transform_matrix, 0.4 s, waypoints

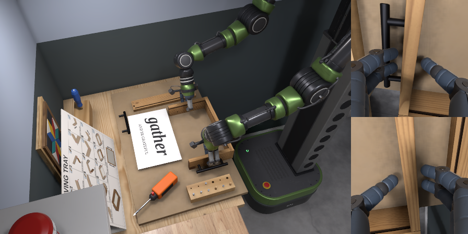R 601 -98 914, 0 -9 -100, -1 -100 9, 32, tips 0 -25 145, 12 24 147, -12 24 146. L 602 204 913, 1 9 -100, 0 -100 -9, 32, tips 0 25 146, 12 -24 147, -12 -24 146. Base. Camera 897 790 1951, -17 -62 -77, -96 29 -3
right matrix: 1.000 -0.005 0.004 0.601 -0.005 -0.996 -0.092 -0.098 0.005 0.092 -0.996 0.914; gripper: 0.032; thumb: 0.000 -0.025 0.145; index: 0.012 0.024 0.147; middle: -0.012 0.024 0.146
left matrix: 1.000 -0.001 0.010 0.602 -0.002 -0.996 0.089 0.204 0.009 -0.089 -0.996 0.913; gripper: 0.032; thumb: 0.000 0.025 0.146; index: 0.012 -0.024 0.147; middle: -0.012 -0.024 0.146
base: 0.000 0.000 0.000

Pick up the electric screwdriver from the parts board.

right matrix: 1.000 -0.005 0.004 0.601 -0.005 -0.996 -0.092 -0.096 0.004 0.092 -0.996 0.946; index: 0.012 0.023 0.147
left matrix: 1.000 -0.010 0.009 0.602 -0.010 -0.996 0.088 0.201 0.008 -0.088 -0.996 0.952; gripper: 0.049; thumb: 0.000 0.038 0.146; index: 0.012 -0.036 0.147; middle: -0.012 -0.036 0.146
